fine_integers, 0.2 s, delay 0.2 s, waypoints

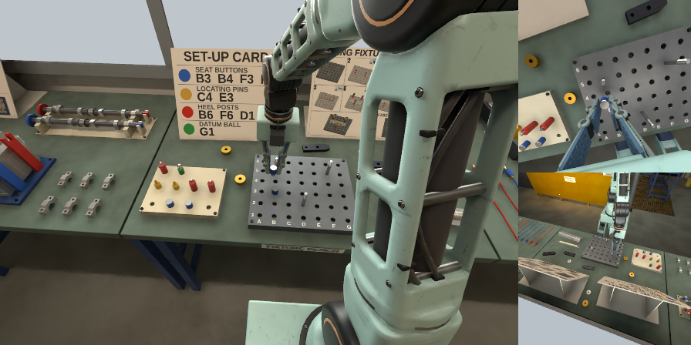R 450 125 98, 0 1 -100, -1 -100 -1, 19. Base. Camera -4 139 625, 63 4 -77, 6 -100 0
44982,12465,9840,-31287,108,42,1851,0,0,0

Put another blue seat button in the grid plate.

45228,11678,7040,-31419,4,5,898,15,37,-4
